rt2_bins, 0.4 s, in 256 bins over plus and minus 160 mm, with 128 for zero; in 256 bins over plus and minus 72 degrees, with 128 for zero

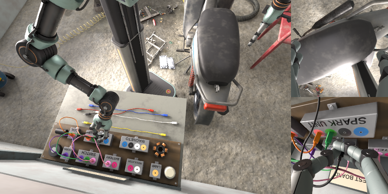R 185 -555 90, -3 -65 -76, 94 24 -24, 0, tips 0 -6 143, 12 -3 143, -12 13 147. L 502 326 221, 0 0 -100, 0 -100 0, 126, tips 0 75 145, 12 -74 147, -12 -74 147. Base. Camera 501 -447 844, -32 24 -91, 76 64 -10

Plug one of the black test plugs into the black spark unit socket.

0 128 128 126 129 128 128 255 128 128 128 128 128 128 128 128 128 128 128 128 128 128 128 0 128 128 128 128 128 128 128 128 128 128 128 128
